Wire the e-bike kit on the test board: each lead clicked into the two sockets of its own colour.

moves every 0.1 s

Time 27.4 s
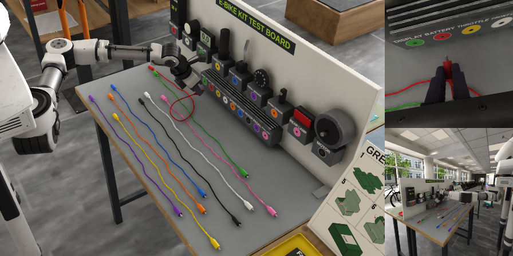C542 R505746578542587527553500415012e390691555

R500501499
hold
hold
hold
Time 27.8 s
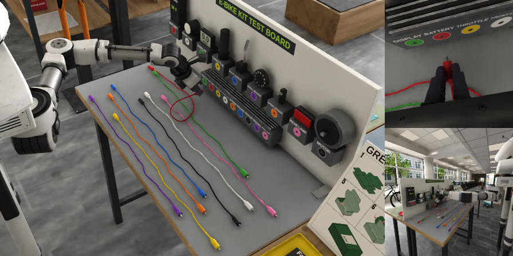C542 R505746577542587527553500415012e390691555

R503499502
R507499505
R511499507500500499500
R513499508501500499500
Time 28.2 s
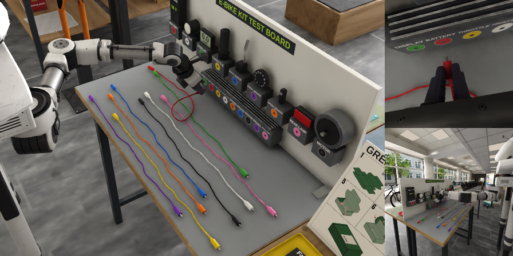C542 R508746579543587526553500415012e393692555

R512499508
R510499507
R508500506
R508500505
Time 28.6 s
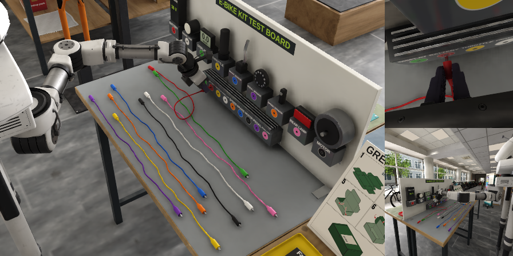C542 R512746581543586527553500415012e397693555

R508500505501500499500
R508500506501500498500
R509500507502500497500
R510500507502500497500
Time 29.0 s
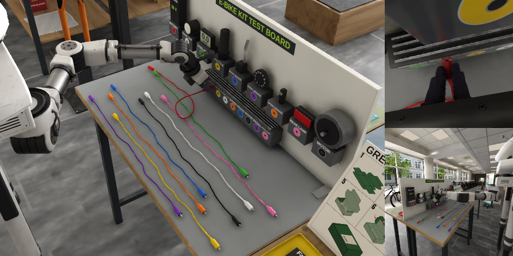C542 R514746583543586527553500415012e399693555

R508500506
hold
R505500504501500498500e501498500
R502500502e498495500
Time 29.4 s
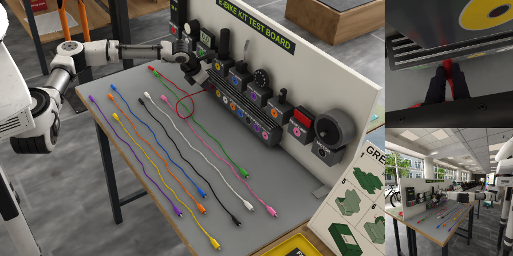C542 R514746583543586527553500415012e399693555

R500500501501500499500e497496500
R499499500500500500500e498500500
hold
R499499500
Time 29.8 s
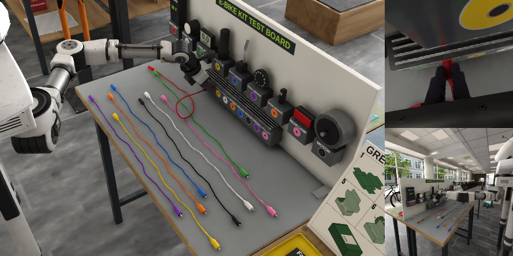C542 R514746583543586527553500415012e399692555

hold
hold
R499499500500500500513
hold
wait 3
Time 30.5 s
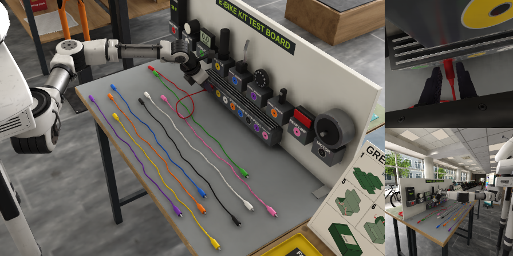C542 R514745583544586527553500415025e398692555

hold
R499499499500501500500
R497495497500504500500
R494487494500508500500
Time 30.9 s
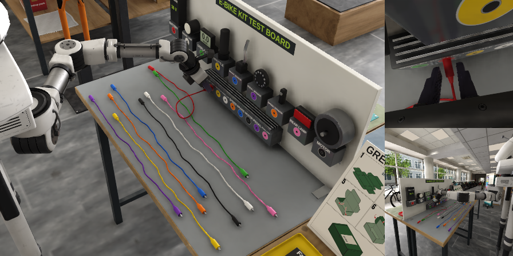C542 R513744582544586525550500413025e398692555

R492480490500513500500
R496479481500518500500
R502484471500520500500e494496500
R510490461500521500500e503498500
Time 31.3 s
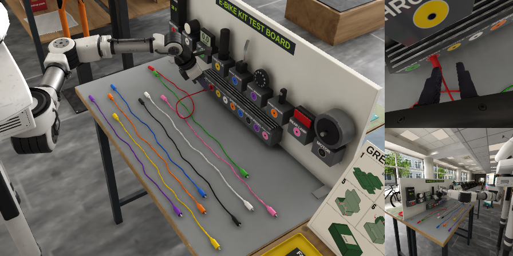C542 R512737575549586516531500405025e393691555

R514494455500520500500e508501500
R516497451500520500500e513505500
R517497451500520500500e515502499
R517498452500521500500e517503499
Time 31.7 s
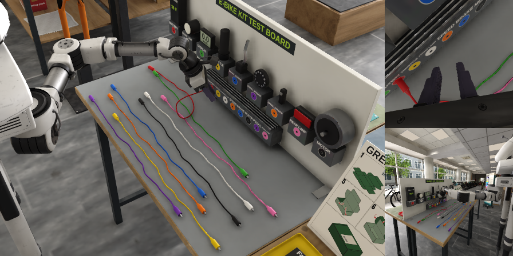C542 R519736554551586500499501400025e397691555

R516498452500521500500e518506499
R516498452499520500500e522504498
R516501451499520500500e524504497
R516502452500520500500
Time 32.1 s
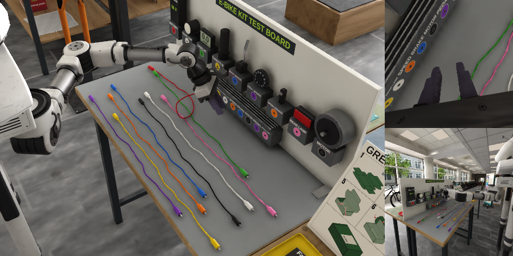C542 R525735534548586485471500404025e405693554

R515500452500521500500
R515503452500520500500
R516503453500520500500e530506493
R515504452500520500500e531505491
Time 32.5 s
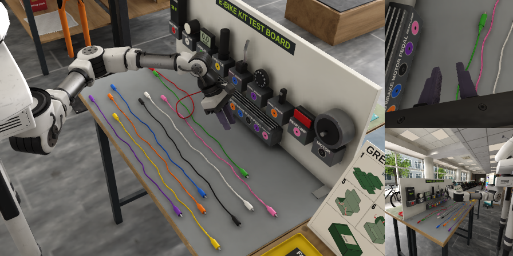C542 R531736515542586473445500416025e417696552

R514504453500521500500e531504490
R514507453500520500500e532507488
R514510454500520500500e533507486
R513515456500519500500
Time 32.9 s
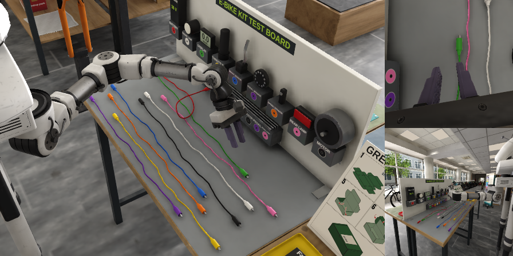C542 R536739496532587462424500435025e430698547

R512520461500517500500
R509522470500514500500
R506518480500510500500
R503511489500506500500
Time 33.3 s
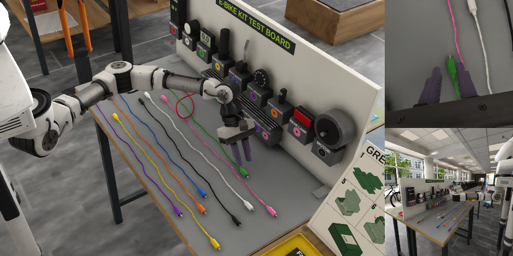C542 R540747485525587457414500449025e439704541

hold
R501501499
R500500500
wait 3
R500504499500500500495
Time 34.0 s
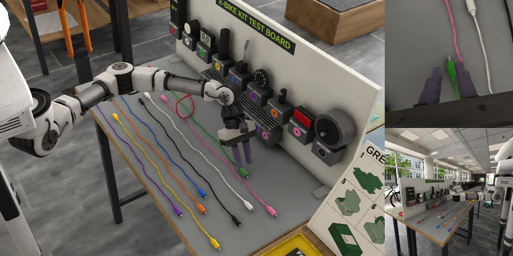C542 R540748484524587456413500451025e440705541

R501509497500500500493
R501513497e501502499
R500513498e501503499
R500513499e498505500
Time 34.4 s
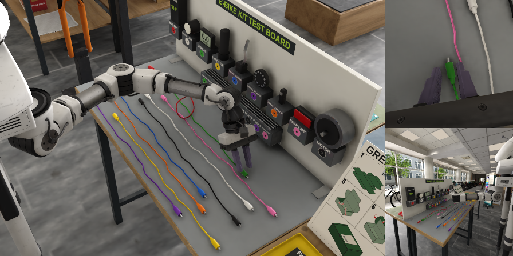C542 R540752483524587457413500451025e441706540

R500513499
R500511500
R500509500
hold
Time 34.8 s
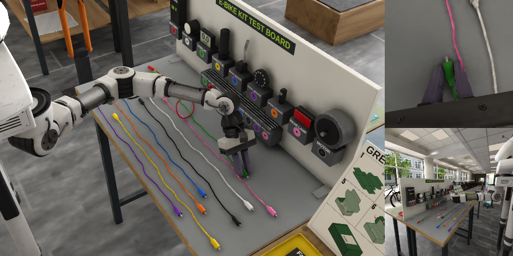C542 R540756483524587456413500451018e440708540

R500502500
R500501500500500500482
hold
hold
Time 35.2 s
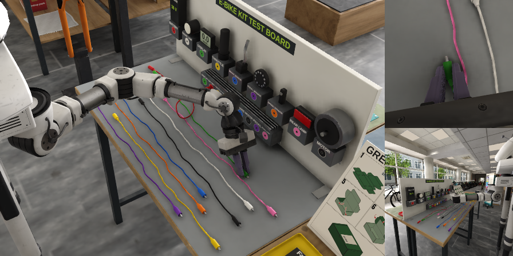C542 R540757483525587457413500451012e440709540

hold
R499500500
R499497502500497500500
R498491504500494500500
R495480509500489500500
R490471514500486500500e482479513
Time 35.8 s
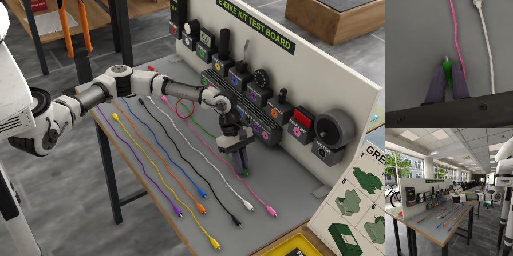C542 R540755484527587458416500446012e438707542

R481466519500483500500
R472463521500483500500
R465463522499484500500
R462464523499485501500
